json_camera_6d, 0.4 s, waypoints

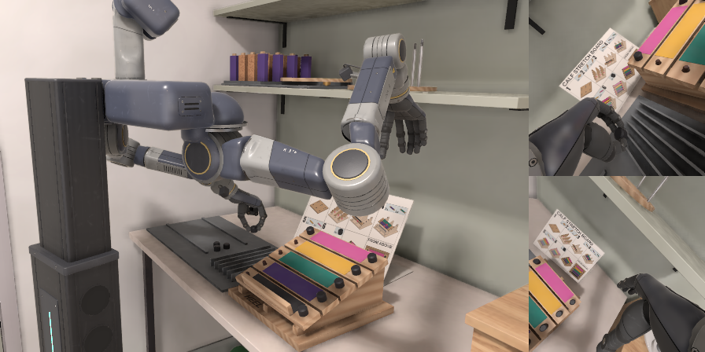R 293 -56 991, -2 98 21, 66 -15 74, 96, tips 15 -12 123, 21 106 124, 4 106 125, -13 107 122, -28 104 102. L -35 167 1448, 12 94 31, -97 19 -18, 16, tips 16 -30 124, 24 -62 125, 6 -62 125, -9 -40 58, -21 -39 53. Base. Camera 604, 2 -98 -21
{"right": {"position": [0.293, -0.056, 0.991], "rotation": [-0.754, -0.155, 0.639, 0.657, -0.147, 0.739], "gripper": 0.096, "thumb": [0.015, -0.012, 0.123], "index": [0.021, 0.106, 0.124], "middle": [0.004, 0.106, 0.125], "ring": [-0.013, 0.107, 0.122], "little": [-0.028, 0.104, 0.102]}, "left": {"position": [-0.035, 0.167, 1.448], "rotation": [0.231, 0.274, -0.934, -0.965, 0.185, -0.184], "gripper": 0.016, "thumb": [0.016, -0.030, 0.124], "index": [0.024, -0.062, 0.125], "middle": [0.006, -0.062, 0.125], "ring": [-0.009, -0.040, 0.058], "little": [-0.021, -0.039, 0.053]}, "base": [0.000, 0.000, 0.000]}

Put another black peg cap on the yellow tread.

{"right": {"position": [0.293, -0.056, 0.992], "rotation": [-0.753, -0.155, 0.639, 0.657, -0.148, 0.739], "gripper": 0.096, "thumb": [0.015, -0.012, 0.123], "index": [0.021, 0.106, 0.124], "middle": [0.004, 0.106, 0.125], "ring": [-0.013, 0.107, 0.122], "little": [-0.028, 0.104, 0.102]}, "left": {"position": [0.036, 0.156, 1.351], "rotation": [0.230, 0.316, -0.921, -0.950, 0.278, -0.142], "gripper": 0.002, "thumb": [0.017, -0.042, 0.121], "index": [0.023, -0.057, 0.124], "middle": [0.006, -0.056, 0.123], "ring": [-0.010, -0.041, 0.056], "little": [-0.021, -0.040, 0.052]}, "base": [0.000, 0.000, 0.000]}
